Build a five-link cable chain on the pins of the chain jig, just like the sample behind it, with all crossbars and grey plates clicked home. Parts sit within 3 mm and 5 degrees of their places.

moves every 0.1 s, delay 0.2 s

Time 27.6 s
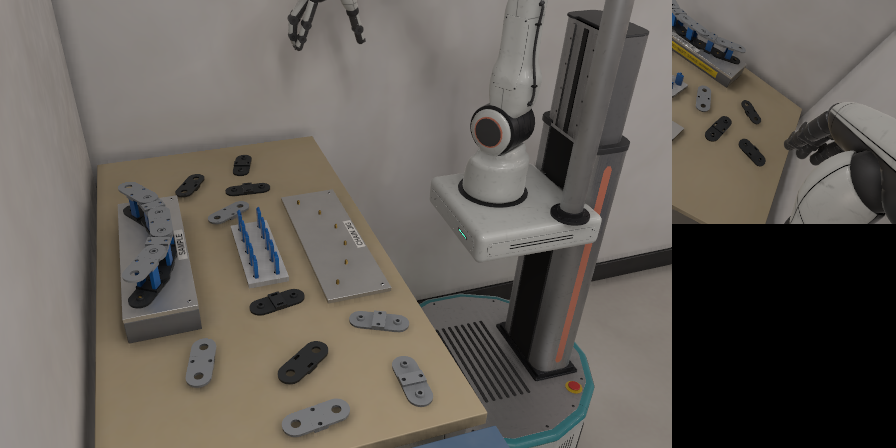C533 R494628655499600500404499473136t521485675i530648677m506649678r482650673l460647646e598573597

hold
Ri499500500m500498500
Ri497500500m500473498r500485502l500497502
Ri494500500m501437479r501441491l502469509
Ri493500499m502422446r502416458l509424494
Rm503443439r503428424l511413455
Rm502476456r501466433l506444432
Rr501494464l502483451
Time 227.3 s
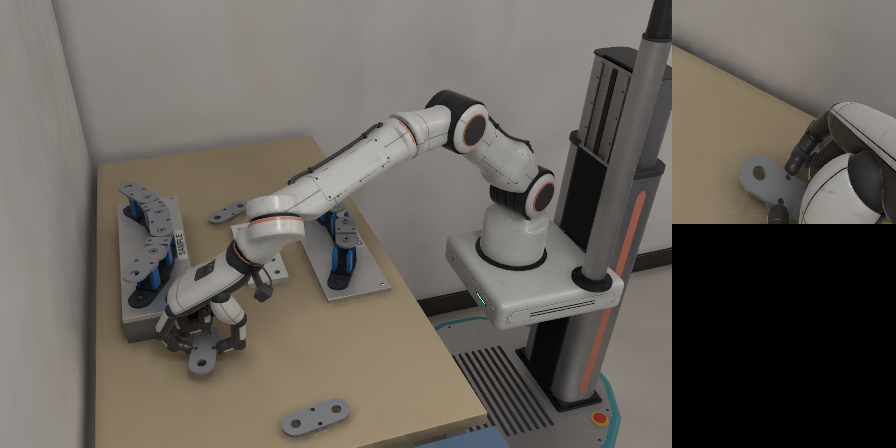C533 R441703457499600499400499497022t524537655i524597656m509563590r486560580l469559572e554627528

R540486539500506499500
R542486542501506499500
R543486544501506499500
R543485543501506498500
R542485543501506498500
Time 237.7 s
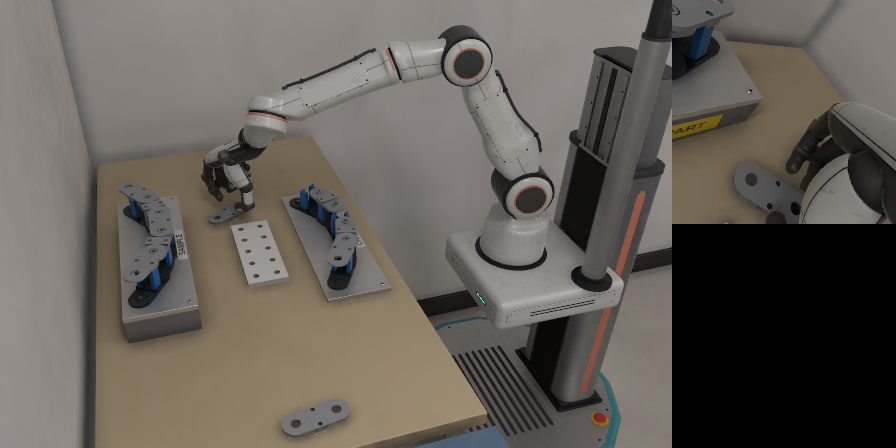C533 R434703575500600498426501567030t523531657i523602658m509562606r486557594l469555584e562609566

hold
hold
hold
hold
hold
R501499499
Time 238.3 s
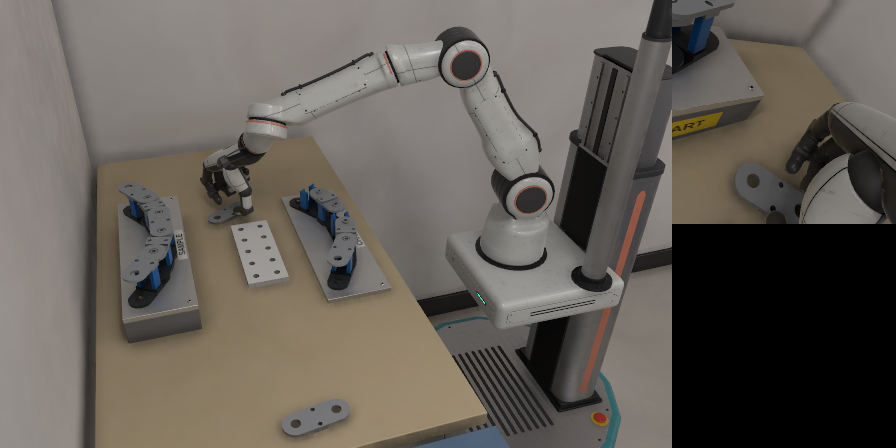C533 R434705576499600500426500567030t523531657i523602658m509562606r486557594l469555584e560610566

hold
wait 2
R502504501
R503508502
R502511502
R501509501
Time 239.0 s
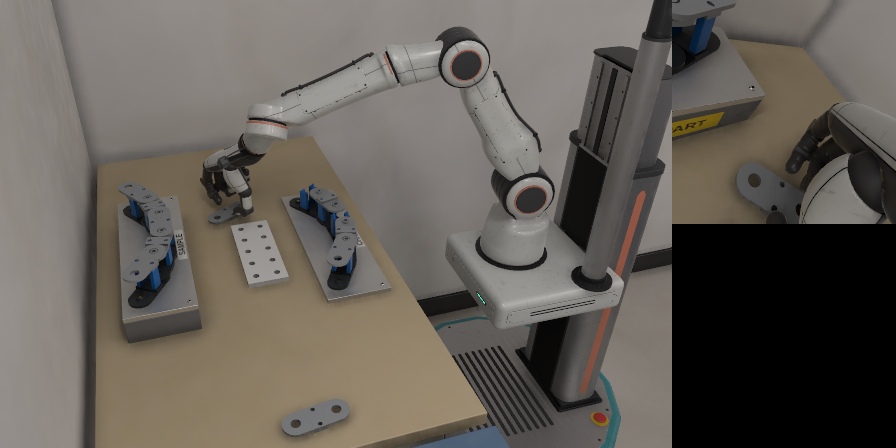C533 R434706576499600500426500567030t523531657i523602658m509562606r486557594l469555584e560610566

R501505500
Ri500501500
hold
Rt500503498i500498498
R501501500t501505498i501495499
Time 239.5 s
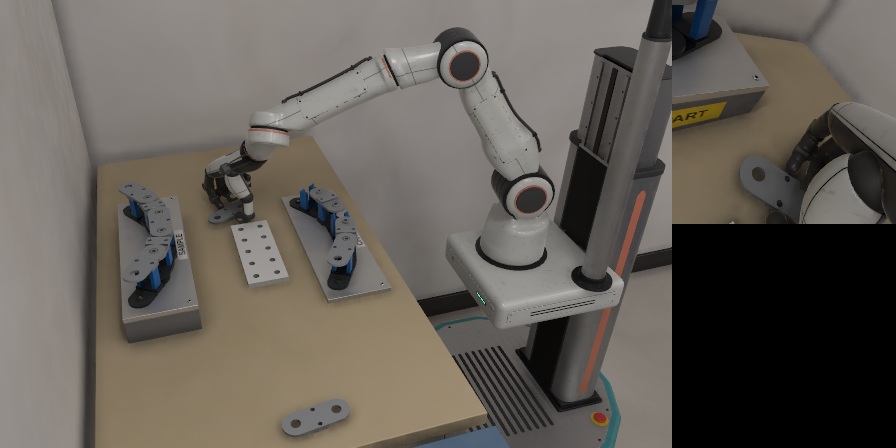C533 R434709576499600500426499568030t523531657i523602658m509562606r486557594l469555584e560610566

hold
Ri500495500
Rt500501500i500499500
Rt500503499i500498499m500500499r500500499l501500499
Rt500506498i501496498m500500495r500500496l501501496
Rt500507498i501495498
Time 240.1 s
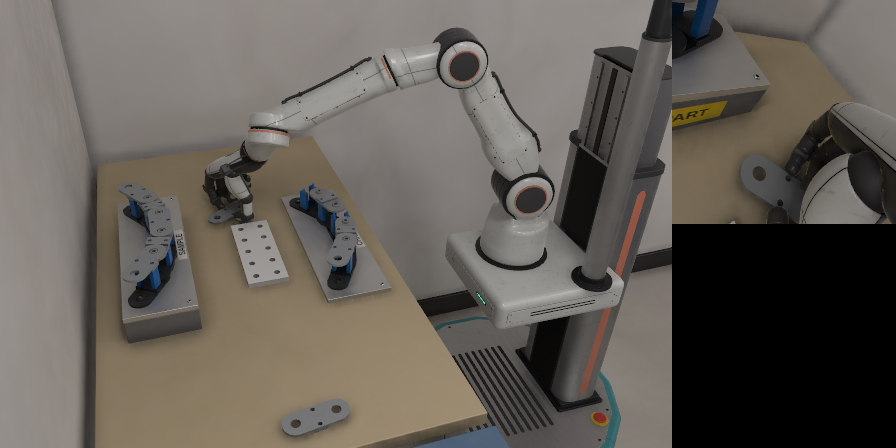C533 R434710576499600500426500568024t524534655i524597656m509562606r486557594l469555584e560610566

Rm500500495r500500496l501501496
R501495500i501495499m500500495r500500496l501501497
R501491500r500500496l501501497
R500488500t501506499i501494499m500500496r500501496l500501497
R500489500m500500496r500501496l500501497
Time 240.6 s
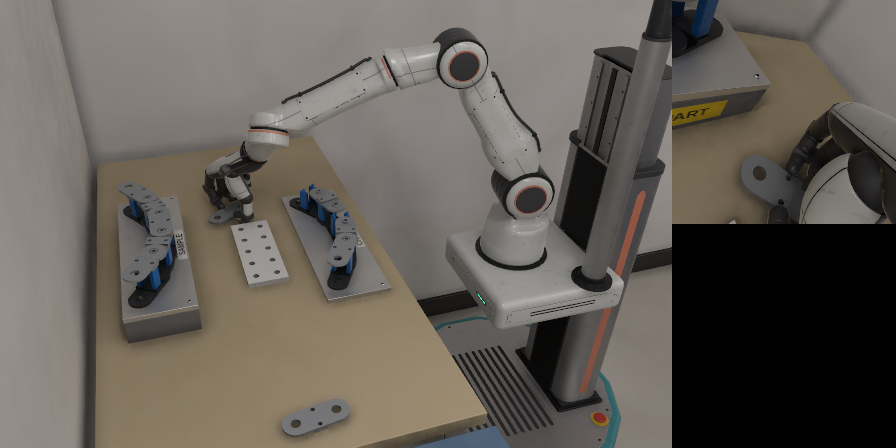C533 R434709576499600500426500567022t523536654i524597656m509562599r486557589l470557579e560610566

R501493500
Rm500500496r499501496l500501497
hold
Rm500501497r499501497l500501497
R501498501
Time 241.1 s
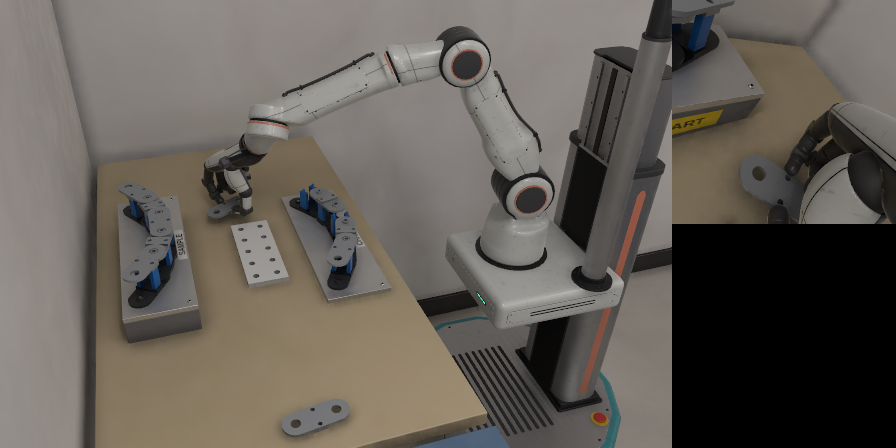C533 R434705576499600500426500567022t524537655i524597657m509562593r486558583l470558575e561610566

R503491500m500502498r500502498
R508484498
R518479493500494500500
R529478489500487500500
R542477484500480500500
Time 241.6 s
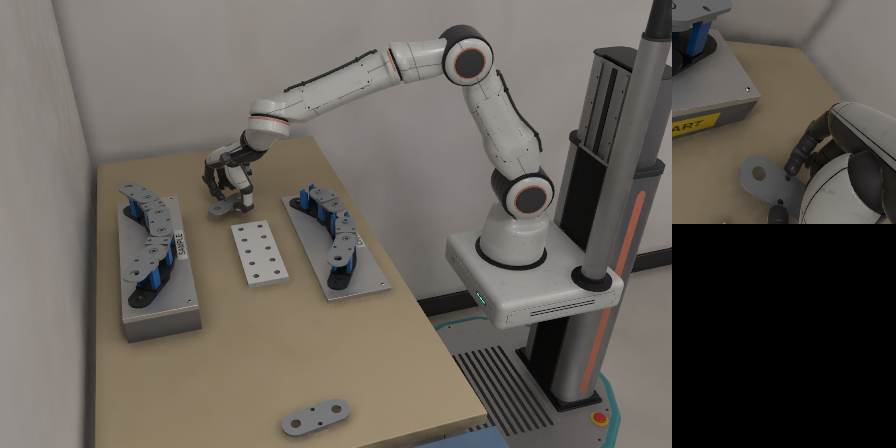C533 R436702576499600499426500568023t524537655i524597657m509564589r486560580l469559572e563608566

R552480481500475499500
R557481479499474499500
R558481479499474499500
R557482479499474499500
R557483479498474499500
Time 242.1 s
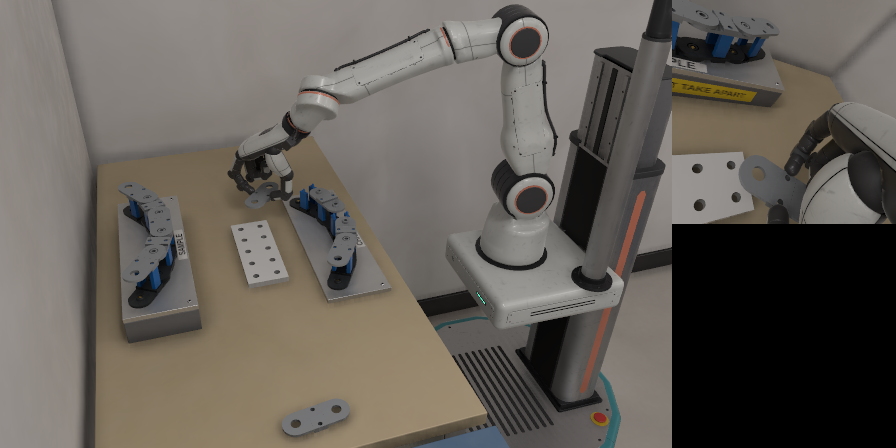C533 R459691566499600500406499535023t524537655i524597657m509564589r486560579l469559572e592599569

R553486480498474498500
R547490482498475498500
R542498484498479498500
R536507486499484498500
R526514490499490498500
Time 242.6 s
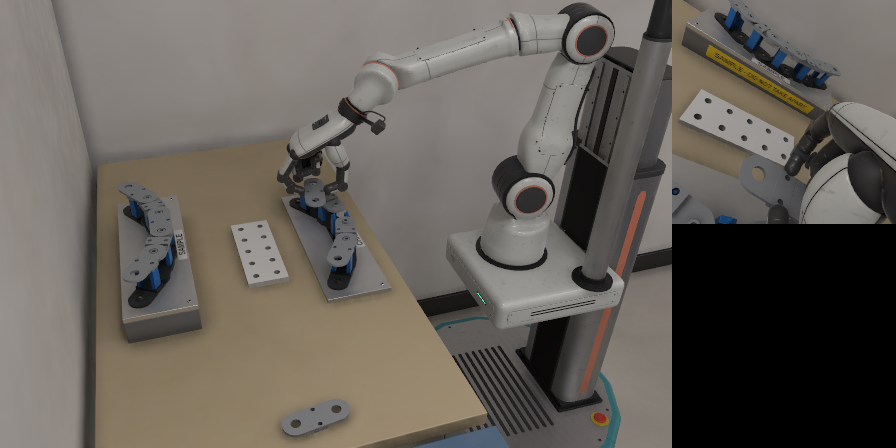C533 R488683555498600500401498487023t524537655i524597657m509564589r486560579l469559572e623600571

R514518495
R505514499
hold
R500500500
hold
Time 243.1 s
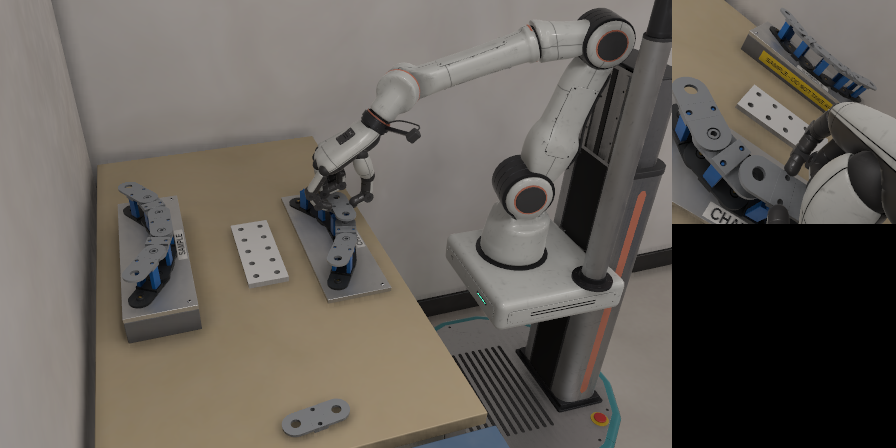C533 R500690551498600499404498471023t524537655i524597657m509564589r486560579l469559572e631602571

hold
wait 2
R499500500
hold
hold
R500500501
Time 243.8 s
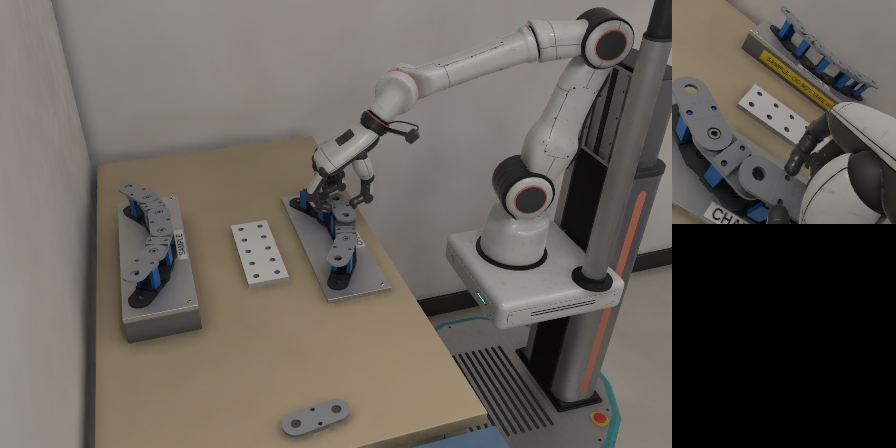C533 R500690550499600499404499471023t524537655i524597657m509564589r486560579l469559572e631602571

R500502501499500499500
R500504501
R499505500
R500505500
R500505500
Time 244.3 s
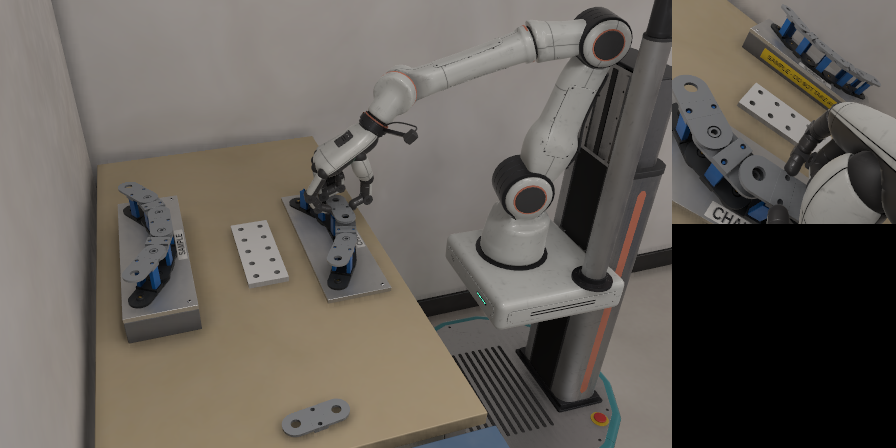C533 R500691551500600498404500471023t524537655i524597657m509564589r486560579l469559572e630602571

R500504500
hold
hold
Rt501504499i500496498r500501500
Rt500501500i500498500
Rt500499500i500501500r500499500
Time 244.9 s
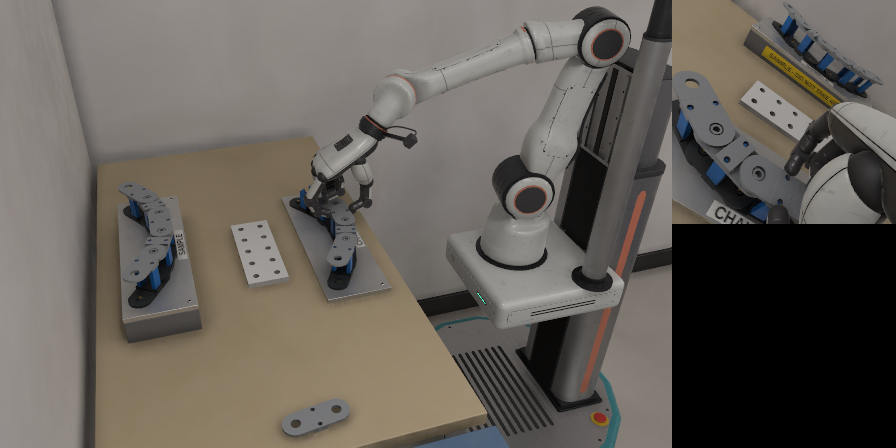C533 R500693550500600498404499471023t524536655i524597657m509564589r486560579l469559572e629602571

Ri500501500r500499500
Rt500498500i500502500
Rt500498500i500502500
Rt499495502i500504501
Rt499496502i499504502m500500501l500500501
Rt499498501m500499507r500497504l500499502
Rm500497511r500498509l501497508
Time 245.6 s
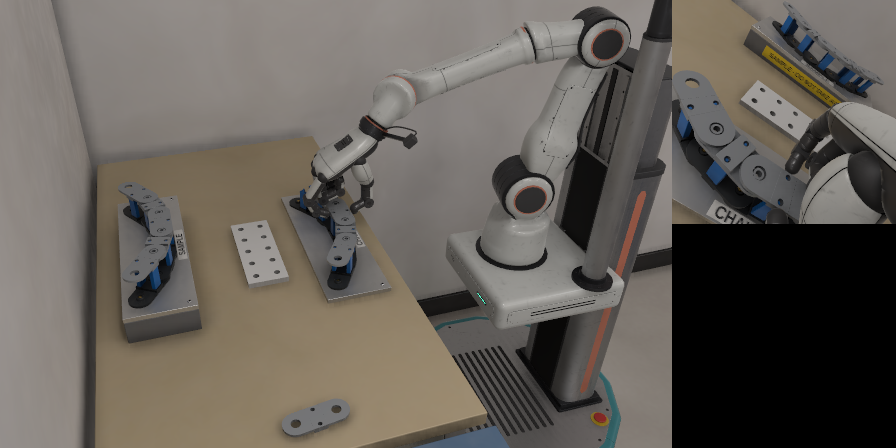C533 R500693550500600498404500471029t523532656i524601657m509564589r486560580l469559572e629602571

Rm500498511r500499507l501498505
R500496501i500499500m500500508r500500505l501497505
R500493501501499501500m500501505r500500503l501498504
R500491500m500500504l501498504
R499492500r500500503
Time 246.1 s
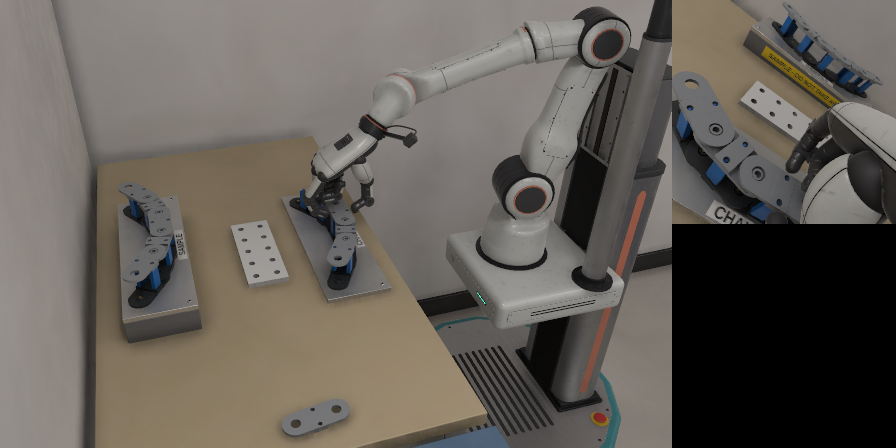C533 R500692551500600498404499471030t523531656i523602659m509562602r486557588l469556579e629602571

R499495500r500500503l500500502
Rr500500503l500501502
hold
Rt501503498i501498498
Rt501508498i501492498
Rt502511499i502489499
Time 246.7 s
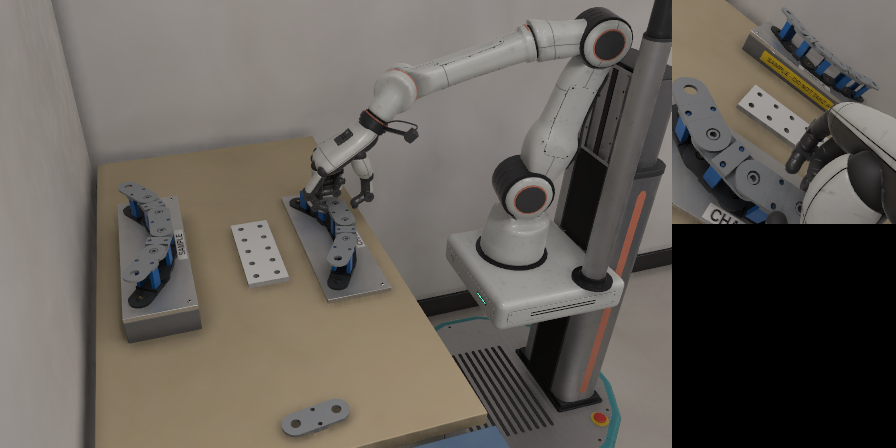C533 R499690550499600499405499470030t523531656i523602659m509562605r486557593l470555584e630602571

Rt501509500i501489500
Rt501510500i501495500
Rt500507500i500494500
Rt500496499i500497499
Rt500501497i501490496m500500497r500500498l500501498
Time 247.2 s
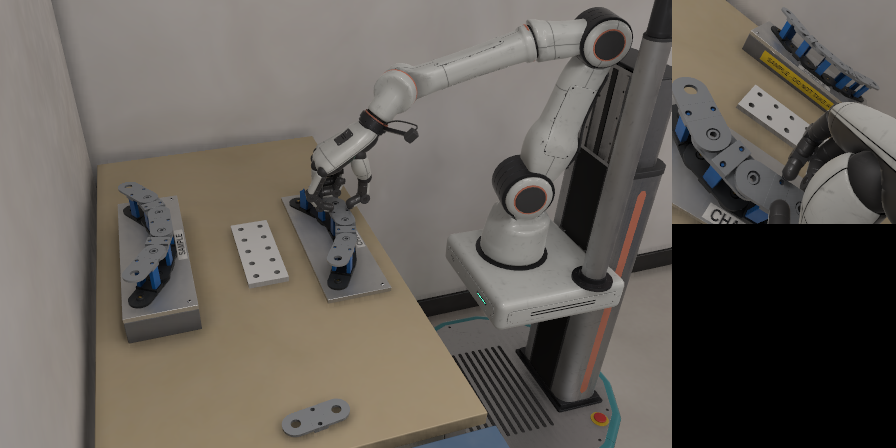C533 R499690550499600499405499470011t524543655i525590657m509562605r486557593l470555584e630602571

Rt500499500i500498500m500501500r500500501l500500501
Rt500504501m500500501l500500501
Rt500501501i500500501r500500501
Rt501509497i502491496m500500497r500500497l501501497
Rt500502500i500500499m500501500r499500500l501500500
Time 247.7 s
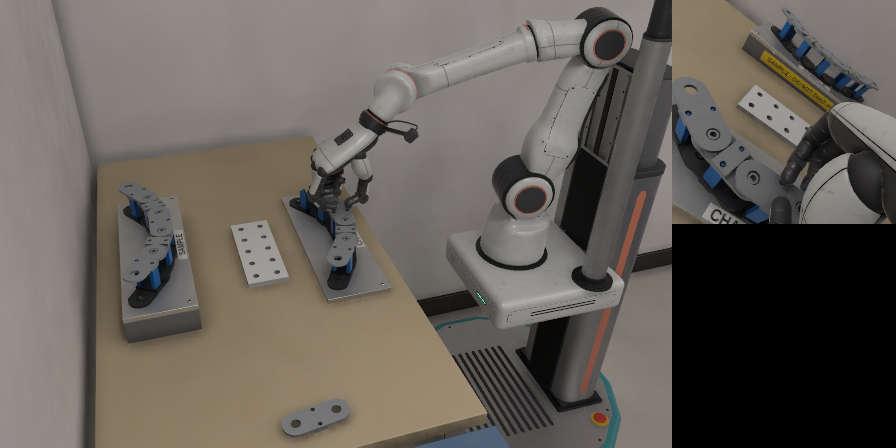C533 R499690550499600499405499470007t524546654i525585657m509562605r486557594l469555585e630602571

R500503501i499503501m500500501
R501507501r500500502
R501508500
R502508500
R502511500
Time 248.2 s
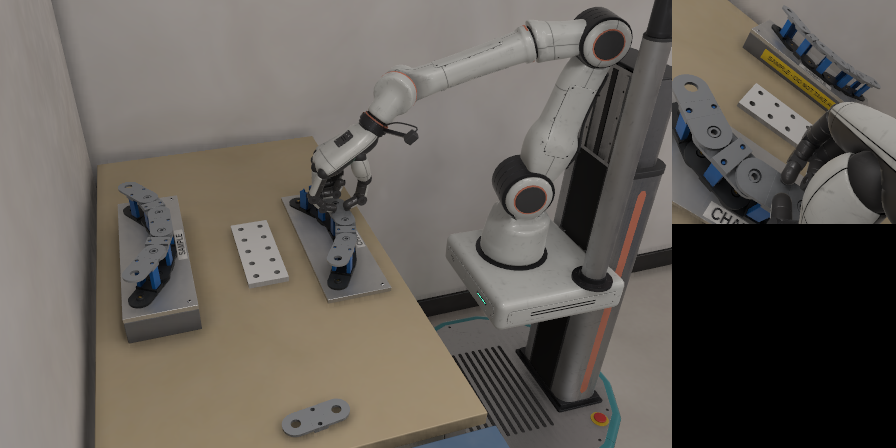C533 R499691551499600499404499470003t525549654i525584656m509562606r486557594l470555585e630602571

R502514500
R502514500501500499500t500499502i500502503
R502512500t500497502i499504503
R502507500t500497503i499505504
R501502500t499496503
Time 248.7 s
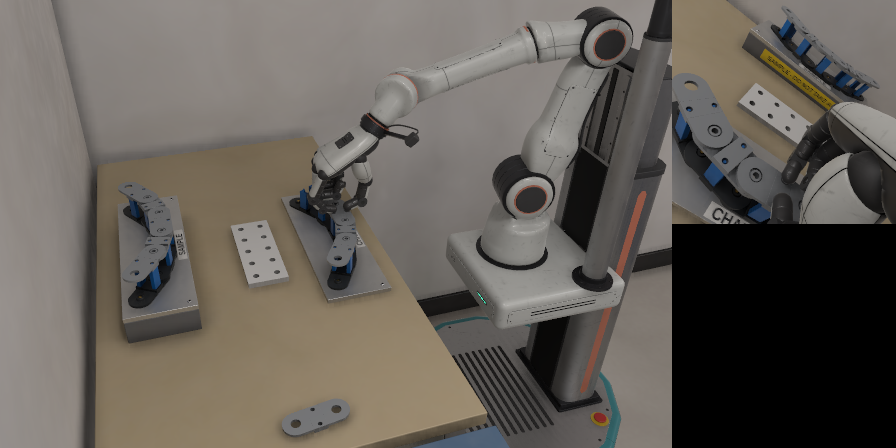C533 R499692551498600499404498471003t525549653i526584654m509561606r486557594l470555585e630602571

R500496500i498506504
R499492500t499496502i498506504
R499493500t500499500
Rt500501499i500498499
Ri501497498
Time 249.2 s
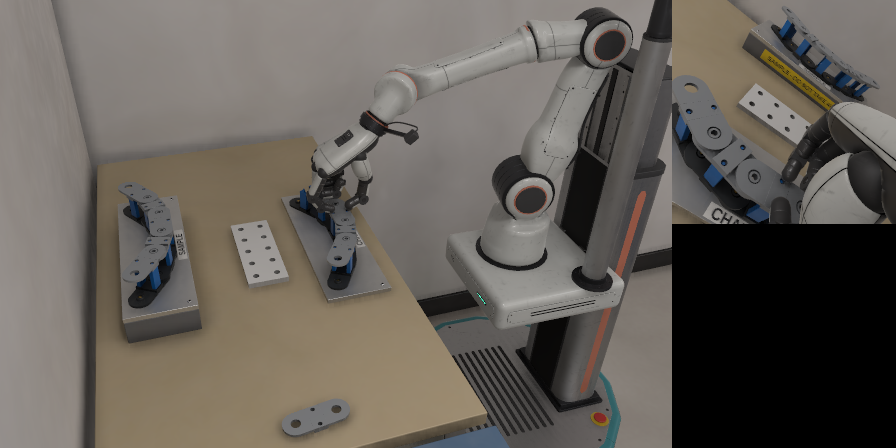C533 R499690550499600499404499471009t524545656i524590659m509561606r486557594l470555585e630602571

hold
R500499500t500498500i500501499
R500493500t500492500i499507499
R500486497t499486502i498513499
R499482486500497500500i498512501
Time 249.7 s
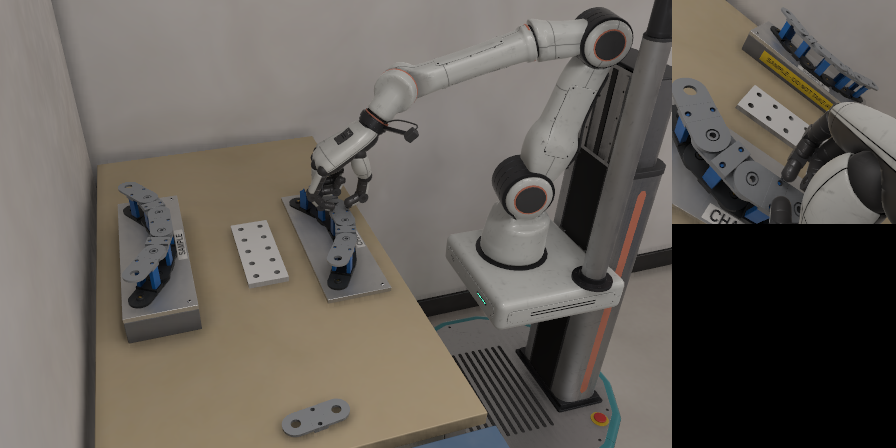C533 R499689550499600499404499471008t524546655i525588657m509561606r486557594l470555585e630602571

R497484473500492500500t499492501
R496492459500484500500
R496499449500478500500
R496503442499476500500
R496505442498477500500
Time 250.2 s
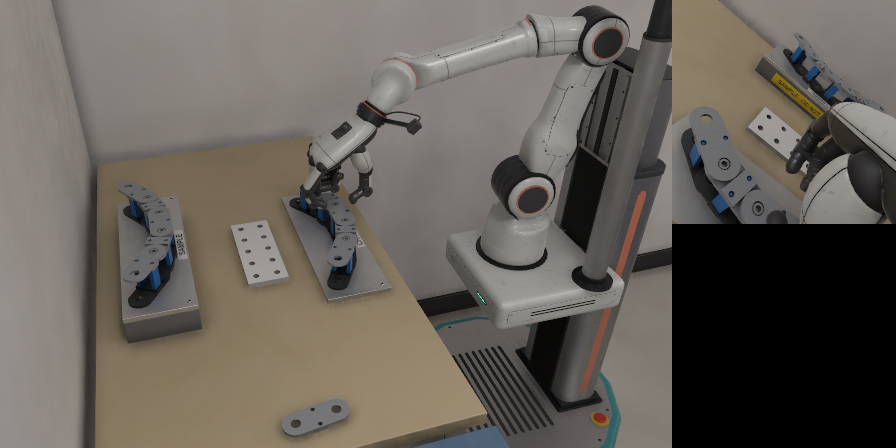C533 R498682539499600500409499459029t523531656i523602658m509561606r486557594l470555585e627601573

R495506442498478500500
R495506442498478500500
R496507441498477500500
R496506442498478500500
R496506443497479500500
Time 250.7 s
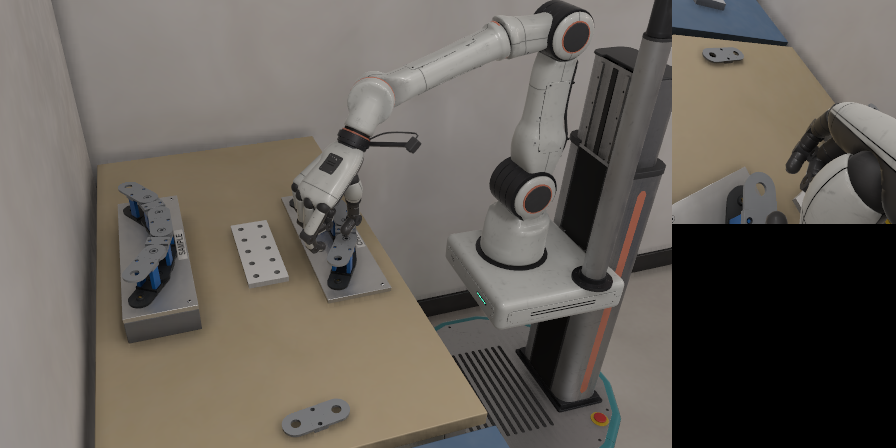C533 R496684507499600501435500424030t523531656i523602658m509561606r486557594l470555585e608598571

R496506442497478500500
R496506442498478500500
R495506443498478500500
R495506442498478500500
R496506442498479499500
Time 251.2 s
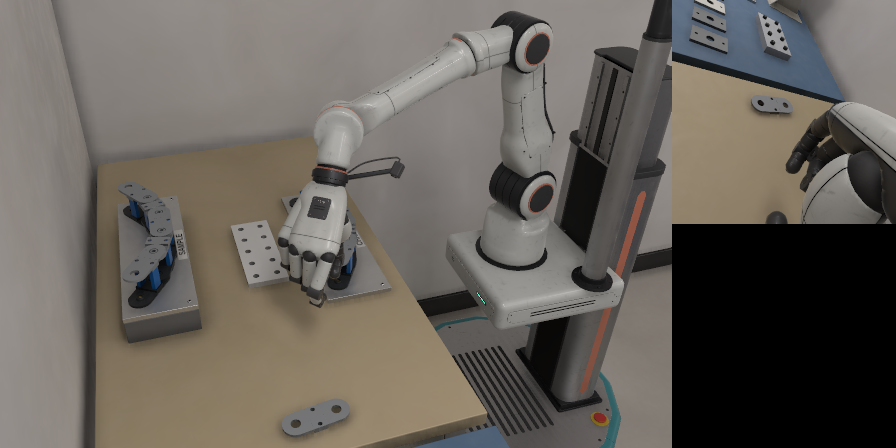C533 R493688475499600501473501404030t523531656i523602658m509561606r486557594l470555585e585601558

R496506444498479499500
R496506446497479500500
R496507453497480500500
R497508463498482500500
R497510467498483500500
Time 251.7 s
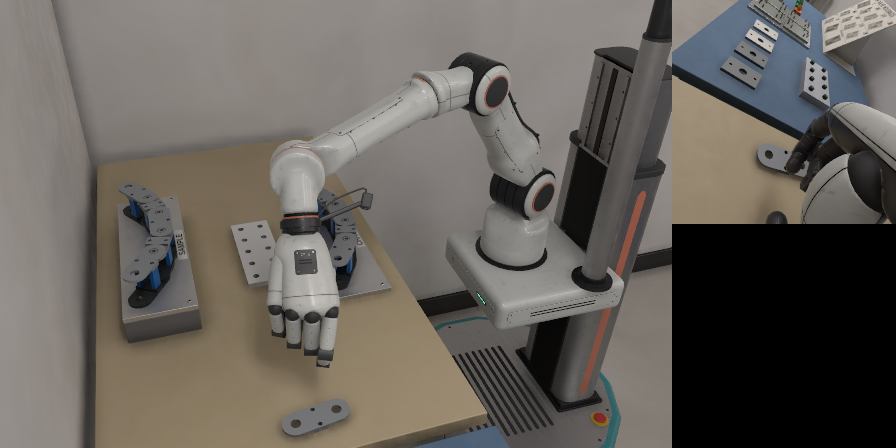C533 R491691443500600501514501401030t523531656i523602658m509561606r486557594l470555585e562616537

R498515470499487500500
R498522473499493500500
R499523481
R499519492
R499511498
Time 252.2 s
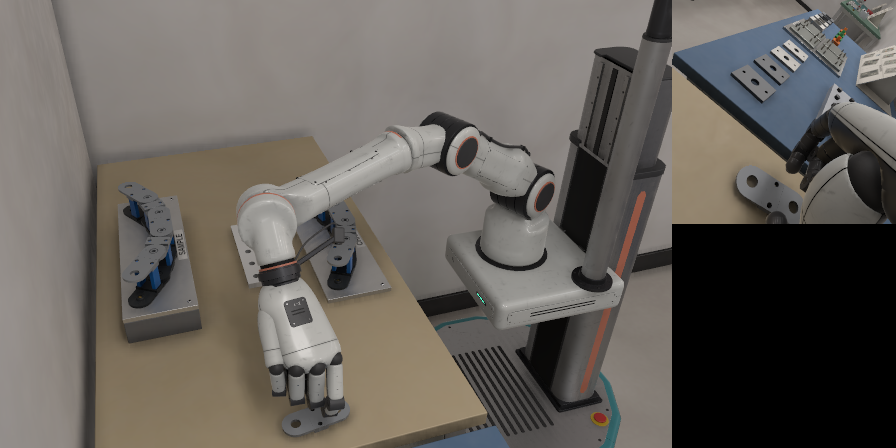C533 R489699424500600500540500409030t523531656i523602658m509561606r486557594l470555585e549638521

hold
hold
hold
hold
hold
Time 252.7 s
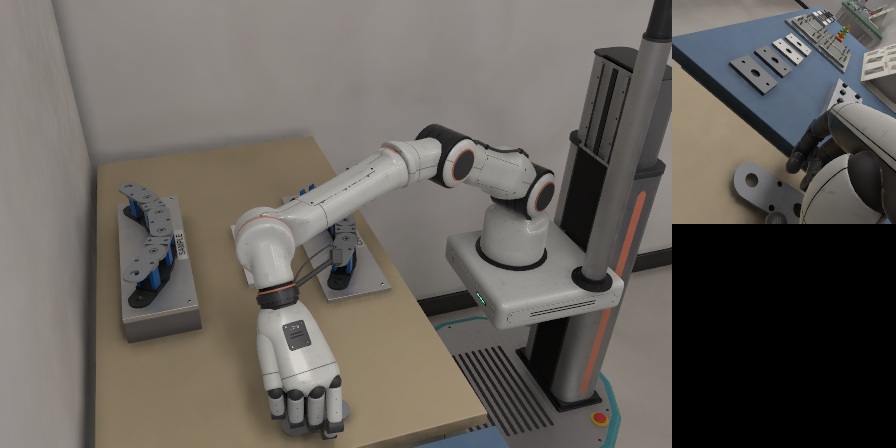C533 R489704422500600499540499409030t523531656i523602658m509561606r486557594l470555585e548641519

hold
R501498502
hold
hold
hold
R501504501500499500500
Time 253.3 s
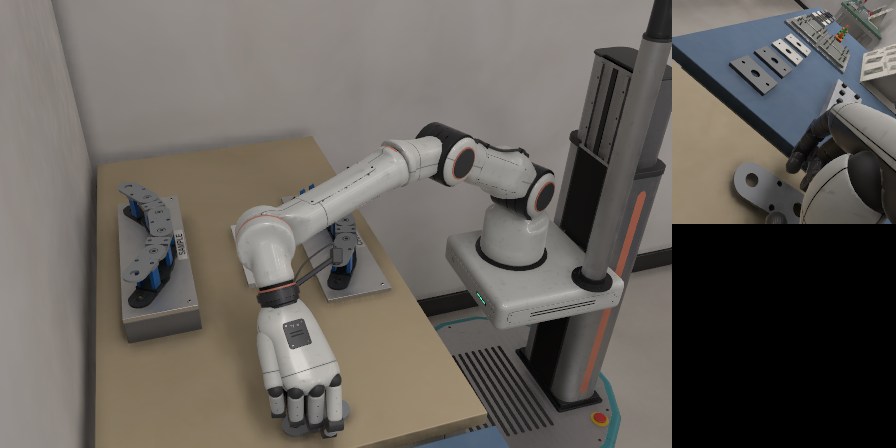C533 R489704422500600499540499408030t523531656i523602658m509561606r486557594l470555585e548640520

R501510501500499499500
R501512501
R501510502
R501505502
hold
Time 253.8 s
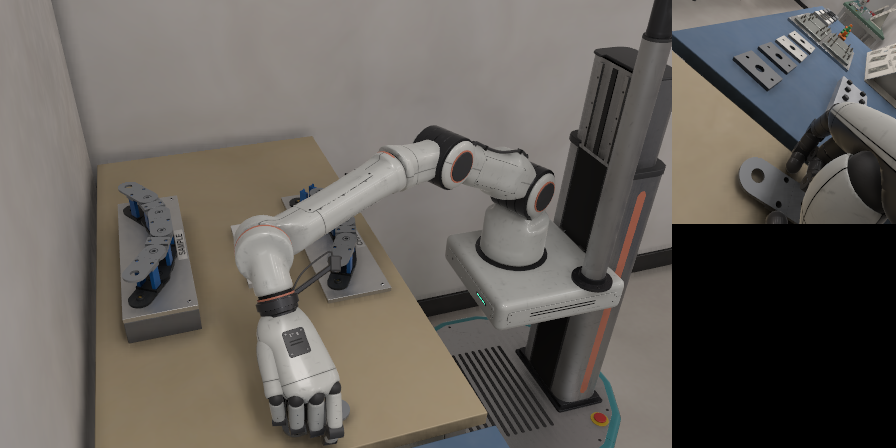C533 R489709422501600499541499409030t523531656i523602658m509561606r486557594l470555585e547641519

hold
Rt501503498i501497499
Rt501505498i501495499
Rt501505499
Rt500505500i500495500
Rt500501500i499500500
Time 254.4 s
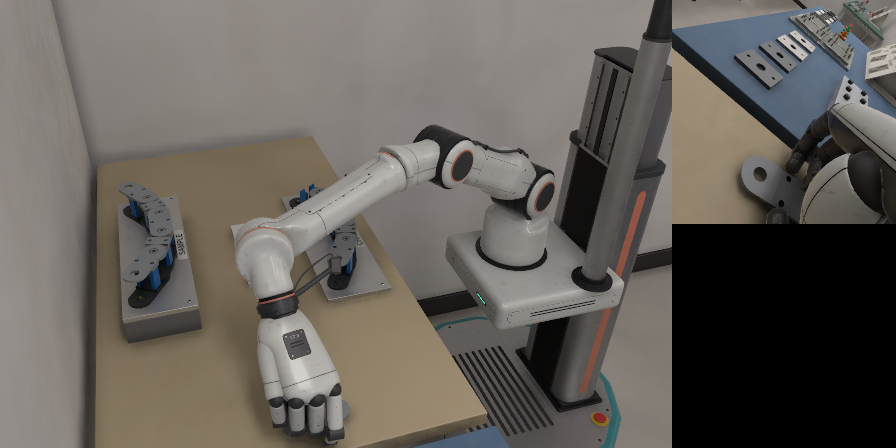C533 R489709422501600499541499409025t524534655i524598656m509561606r486557594l470555585e548641519

Rt500503499i500498499m500500499r500500499l500500499
Rt501505498i501496498m500500496r500500496l500500496
Rt501506498i501494498m500499495l501500496
R501499501m500500495r500500496l501501496
R501495501m500500495r500500496l501501496
R501491501m500500495r500500496
R500488501m500500496r500501496l500501497
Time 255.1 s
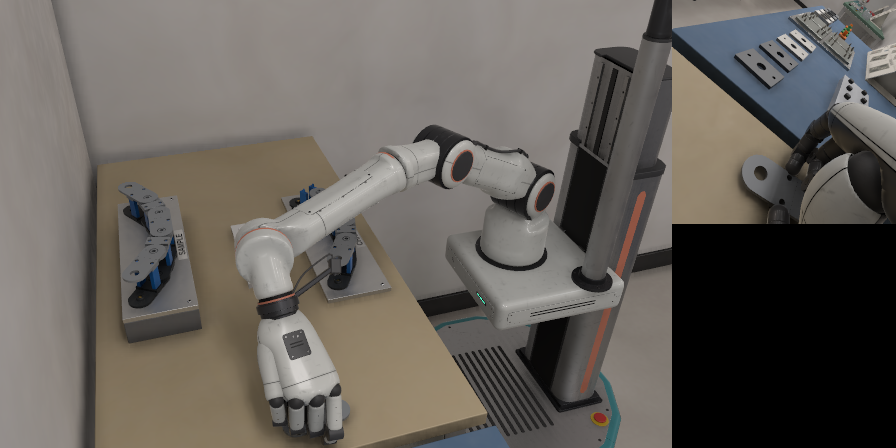C533 R489710422501600499541499409021t524536654i524597655m509561601r486557590l470556581e548641519

R501488501m500500496r499501496l500501497
R501492501m500500496r499501496l500501497
Rm500500496r499501496l500501497
hold
Rm500501497r500502498l500501498
